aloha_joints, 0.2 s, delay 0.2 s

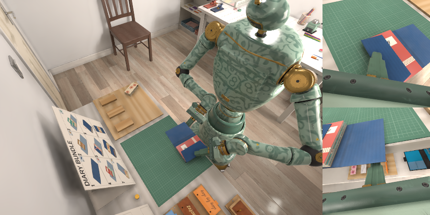R joints 39 19 -83 111 7 -104 -66, 442 -18 -21, 85 5 -53, 6 -100 1, 0. L joints 37 52 -51 116 50 -45 -155, 520 157 34, 62 -51 -60, -68 -73 -7, 0. Torso joints 292. Base. Camera 879 345 870, -36 -50 -79, -81 58 0
[0.643, 0.899, -0.890, 2.019, 0.881, -0.793, -2.713, 0.00, 0.673, 0.333, -1.453, 1.945, 0.120, -1.819, -1.155, 0.00, 0.292, 0.000, 0.000, 0.000]

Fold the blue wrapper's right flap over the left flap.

[0.644, 0.897, -0.893, 2.015, 0.884, -0.796, -2.713, 0.00, 0.674, 0.319, -1.452, 1.936, 0.122, -1.821, -1.159, 0.00, 0.292, 0.000, 0.000, 0.000]
